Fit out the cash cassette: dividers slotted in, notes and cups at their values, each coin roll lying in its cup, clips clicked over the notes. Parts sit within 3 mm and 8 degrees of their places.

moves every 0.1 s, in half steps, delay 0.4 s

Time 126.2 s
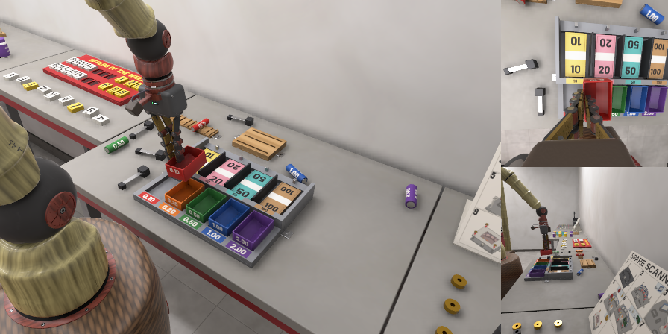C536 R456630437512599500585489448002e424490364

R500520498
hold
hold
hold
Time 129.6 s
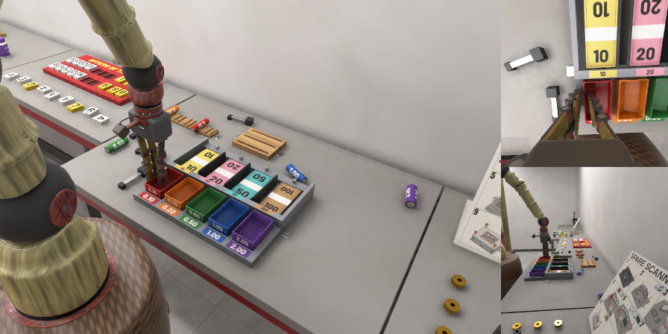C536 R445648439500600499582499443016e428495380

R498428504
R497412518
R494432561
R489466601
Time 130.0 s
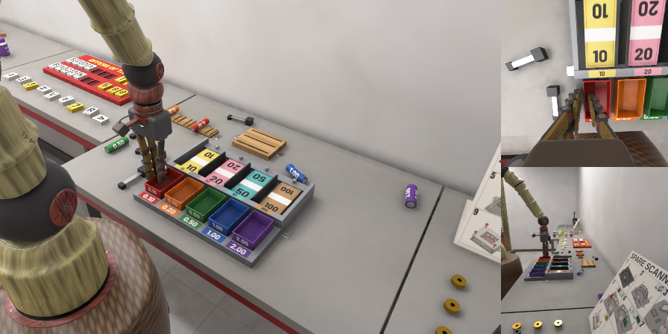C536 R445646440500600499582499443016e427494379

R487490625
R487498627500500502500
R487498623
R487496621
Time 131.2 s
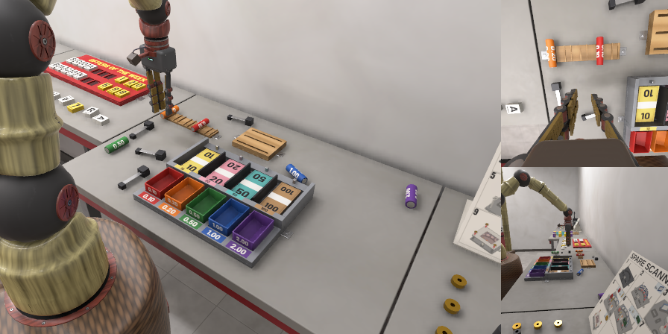C536 R440631499500600499582500443029e428504412

R494540553
R497534520
R500518500
hold
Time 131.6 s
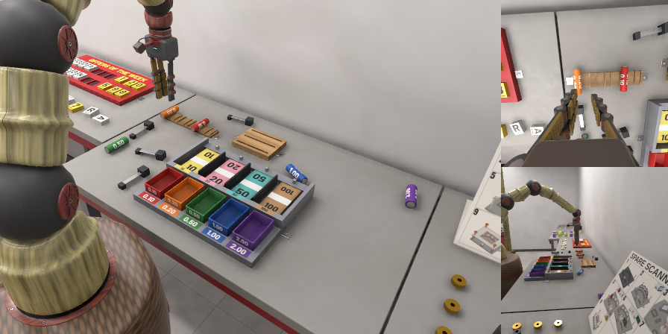C536 R437634528500600499582500442029e428518431

hold
hold
hold
hold
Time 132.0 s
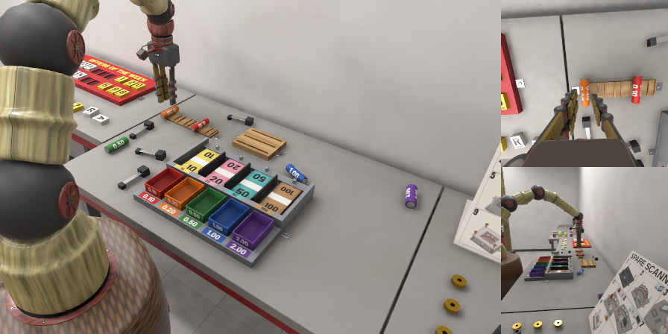C536 R436641533500600500582500442029e428525438

R500516498
R502534498500498500486
R502542498
R500530498
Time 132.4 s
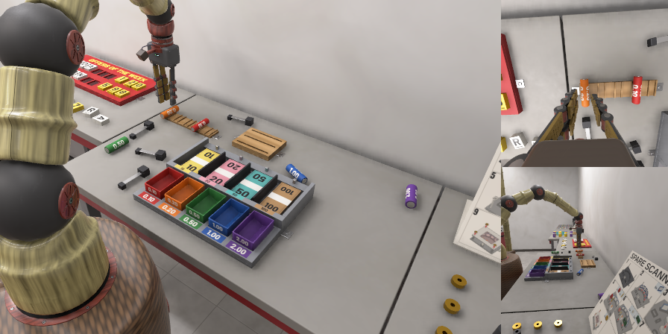C536 R437641533500600500582500442029e428525438

R500516496
hold
hold
hold
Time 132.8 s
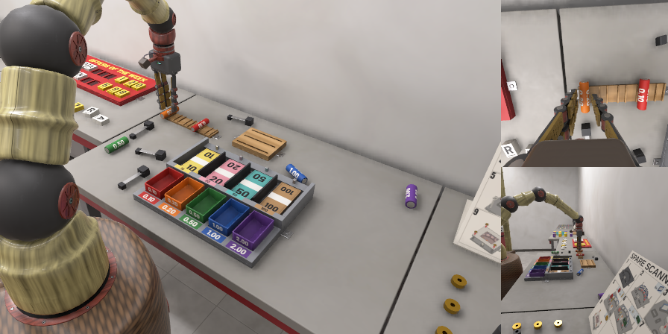C536 R437647534500600500582500443029e428528440

hold
R498496498500500500494
hold
hold
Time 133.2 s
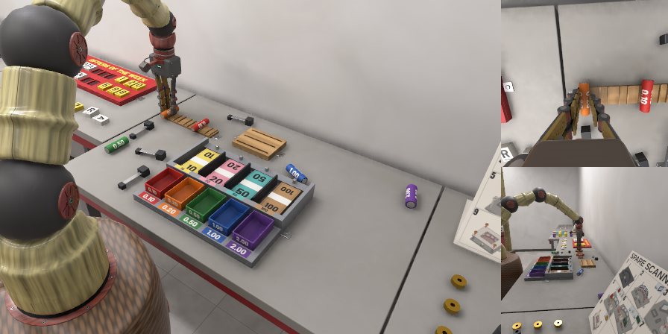C536 R437650533500600500582500443021e428529441

R500478496
R500458496
R500424494
R503406482
R514416445
R525450404
R531478377
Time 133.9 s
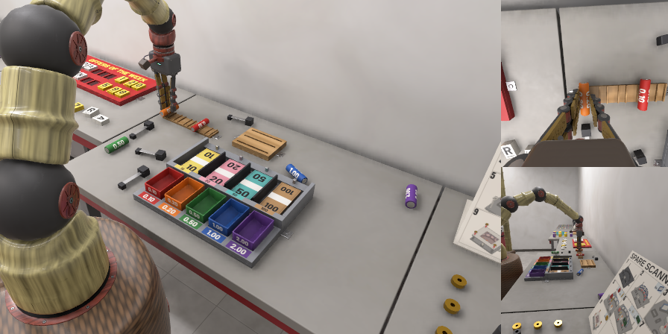C536 R437646533500600500582500443021e428527439

R533490371
R532498369
R531498371
R532498369
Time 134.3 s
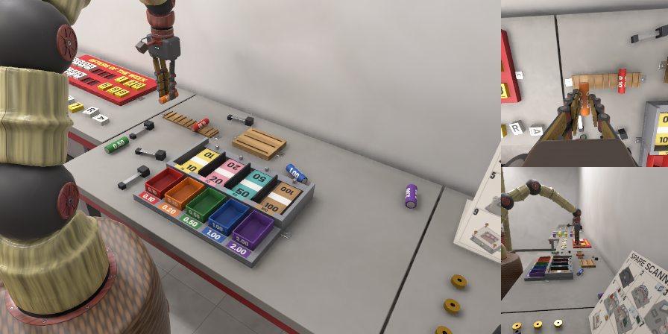C536 R439633526500600500582500443021e429515427

R532498369
R532498369
R532496369
R532498369
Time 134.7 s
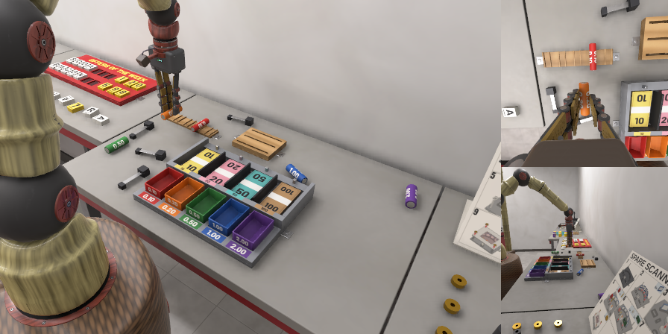C536 R447631496499600501582501443021e431503408

R534498369
R534498367
R533500371496500498500
R529510380
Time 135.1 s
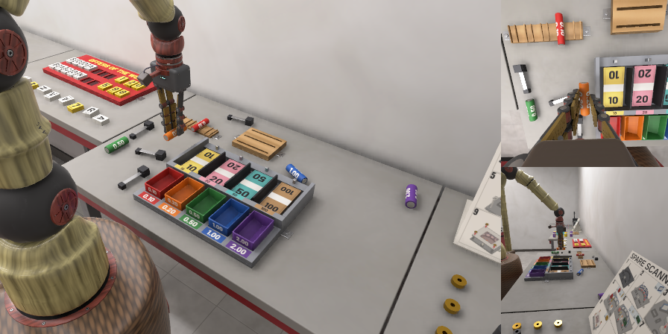C536 R453631468499600501582501443021e431495389

R526522394
R519532432
R510534471
R502522494
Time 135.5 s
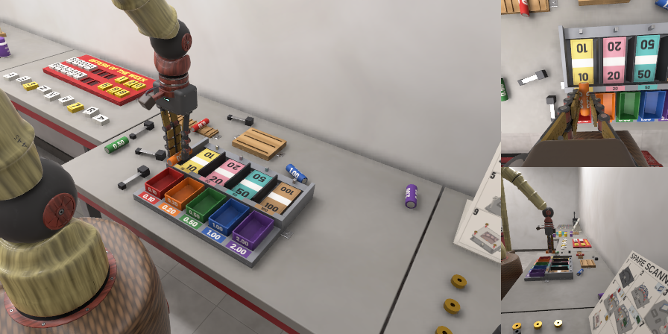C536 R460632444499600501582502443021e428491371

hold
hold
R500494494
R500498496
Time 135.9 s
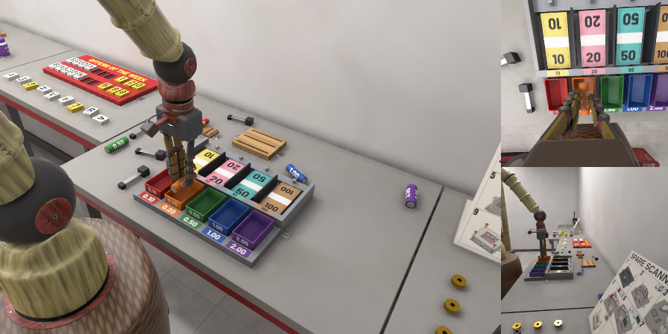C536 R464638426499600500582500443021e428491366

R500510500
R500522500
R500526498
R500524498
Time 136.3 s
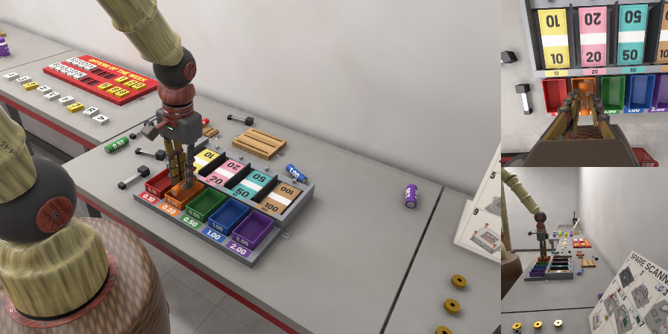C536 R464640425500600499582500443021e428491367

R500512496
hold
hold
R500498498500500500510
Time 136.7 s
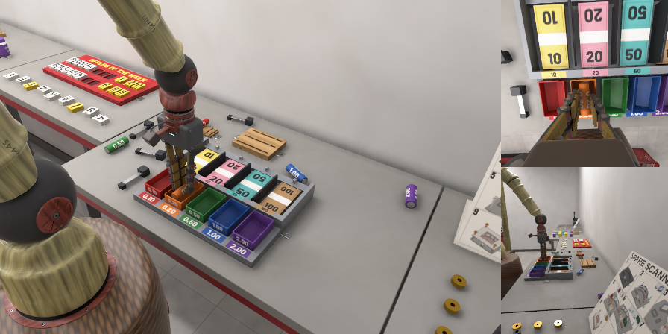C536 R464643426500600499582500443021e431493370

R500498498500500500504
hold
hold
R500496498
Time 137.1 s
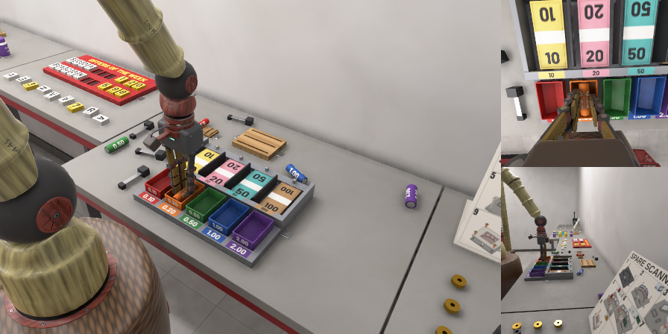C536 R464646426500600499582500443020e431493372

hold
hold
R498480498
R498458500500500500503
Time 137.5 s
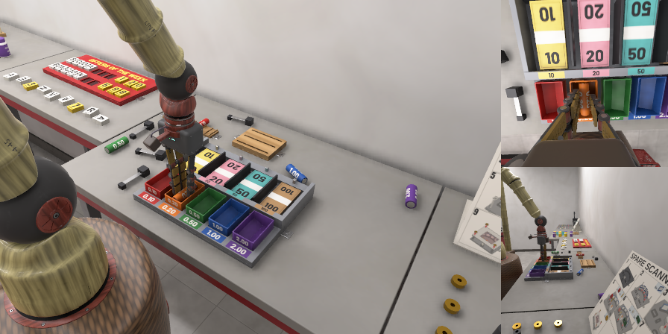C536 R464646426500600499582500443022e431493372

R499430516502500500500
R499418538
R500442580
R501478616
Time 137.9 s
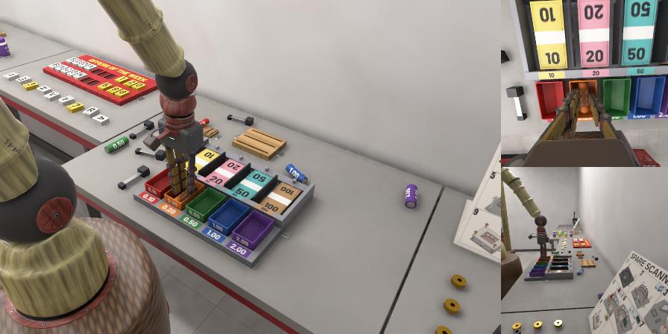C536 R464645426500600499582500443024e431493371

R500500634
R498500637
R498498631
R498496629
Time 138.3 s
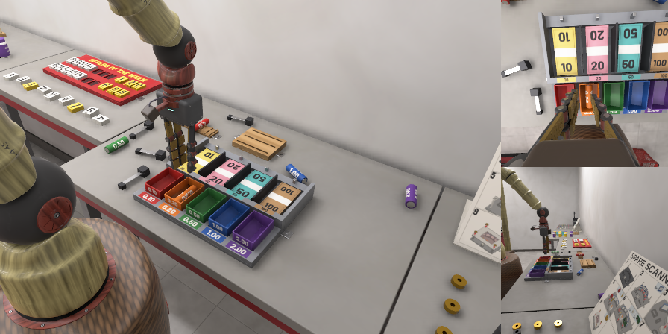C536 R464632432500600501582500443027e428490368

R498498631
R498500633
R498500635
R500502630
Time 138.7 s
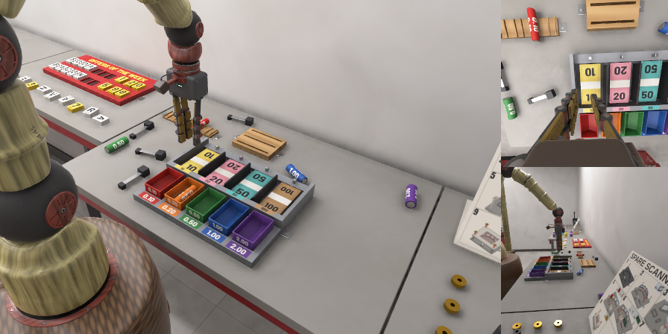C536 R465631464500600499582499443027e434495389

R499516620
R497532600
R499540562
R500538524
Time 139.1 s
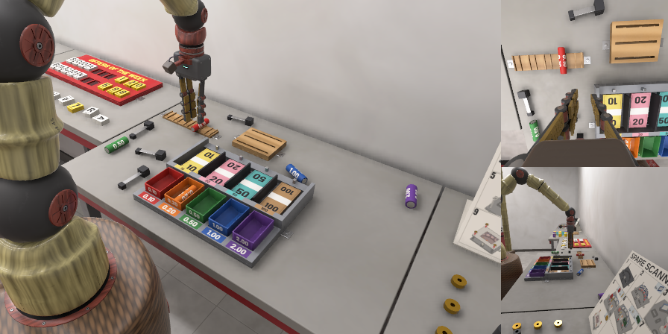C536 R464632492500600499582499443027e438504409

R500520502
R500504496
hold
hold
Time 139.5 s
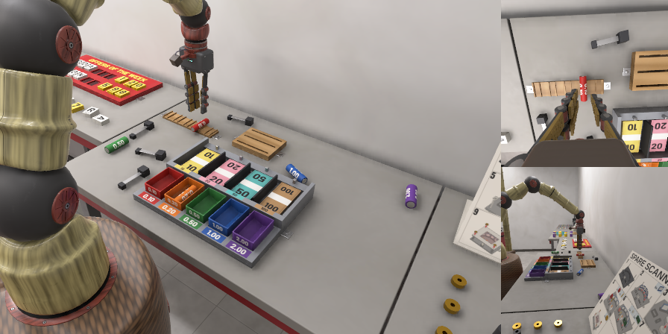C536 R464638514500600498582499443027e440515425

hold
hold
R500518496
R502538496502500500485
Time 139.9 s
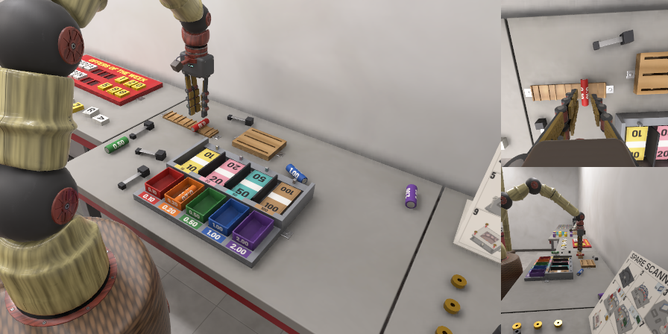C536 R464641514500600500582500443027e440517426

R502546496
R500534498500500500500
R500516498
hold
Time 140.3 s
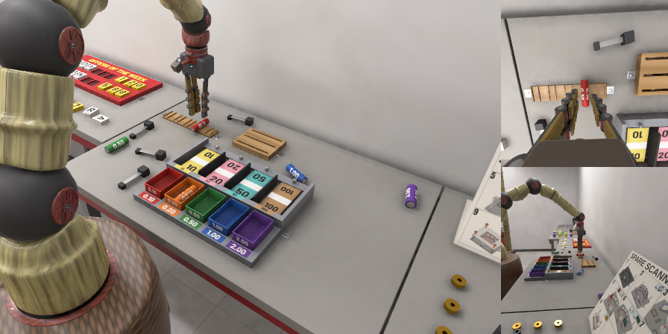C536 R464642514500600500582500443027e440517427

R500494496
hold
hold
hold
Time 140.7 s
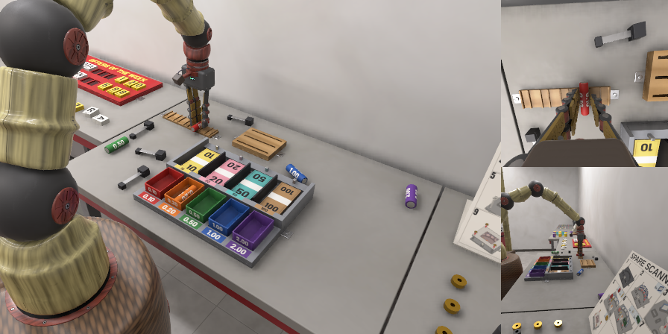C536 R464650514500600500582500443025e441521430

hold
hold
R500494498
hold
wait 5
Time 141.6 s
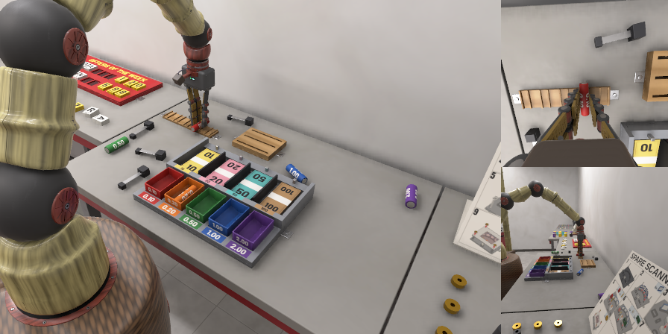C536 R465650514500600500582500443019e441521430

R498478498
R498458498
R500428496
R497410484
R490418449
R483446407
R479474379
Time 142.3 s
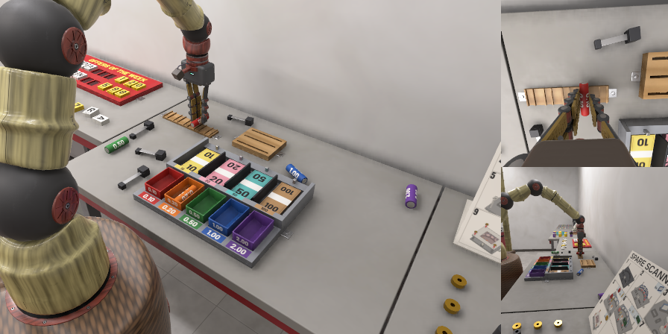C536 R464645514500600500582500443019e441519428

R478490371
R478500369
R476500371
R476500371
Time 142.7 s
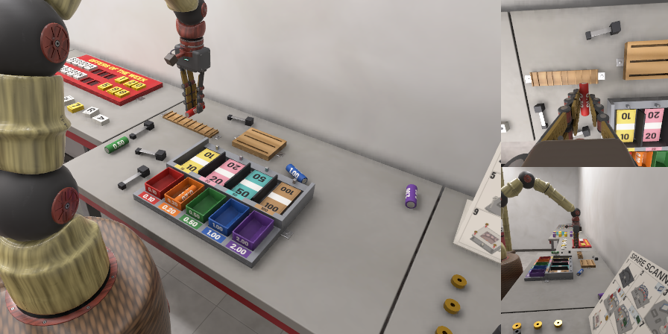C536 R462631501500600501582501443019e438508416

R476498369
R476498367496500502500
R476500369
R479514379
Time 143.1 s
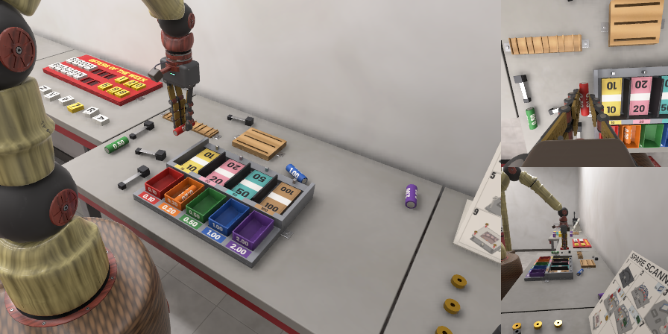C536 R457631474500600501582501443019e433498396

R482526397
R489534435
R494532474
R498522494
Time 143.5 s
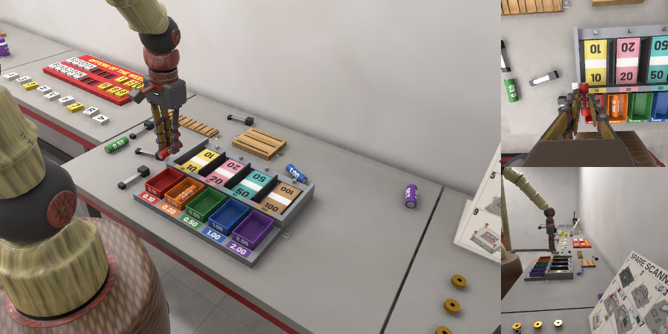C536 R452632447499600501582501443019e428492376

R500506498
hold
hold
hold
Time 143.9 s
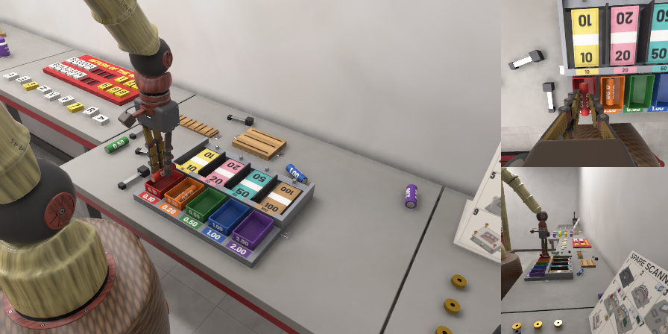C536 R450638435499600500582501443019e426492370

hold
R500498500
hold
hold
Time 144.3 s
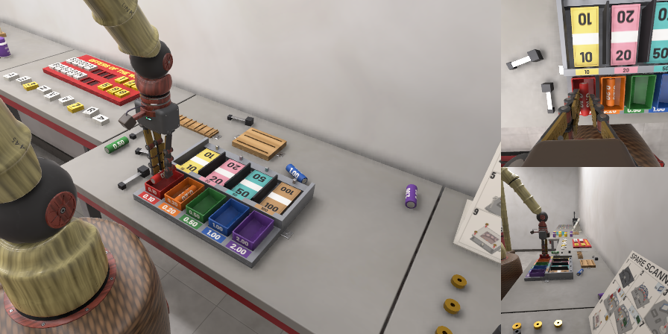C536 R450640435499600499582501443019e427492370

hold
R500506498
R500516498500500498500
R500522498
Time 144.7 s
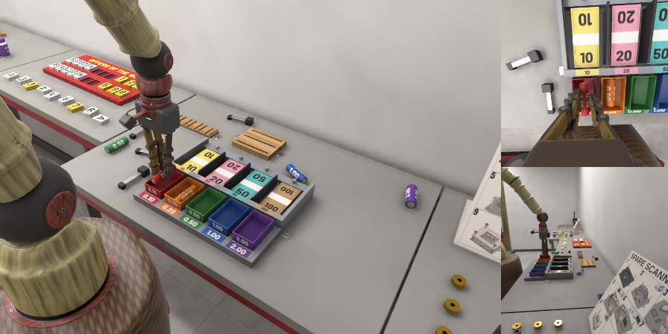C536 R450640436499600499582500443019e427492371

R500520498
R500518498
R500514498
hold
hold
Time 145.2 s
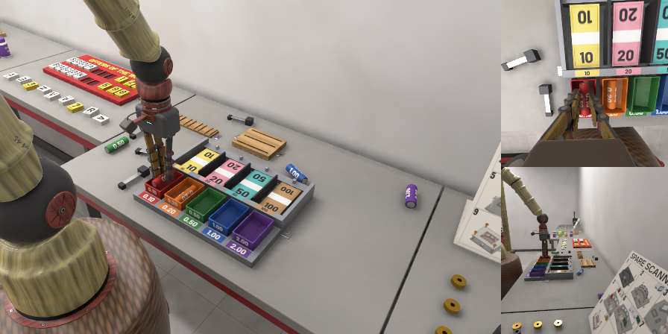C536 R451643436500600499582500443019e428493374

R498496498
hold
R500498498500500500510
R500498498500500500504
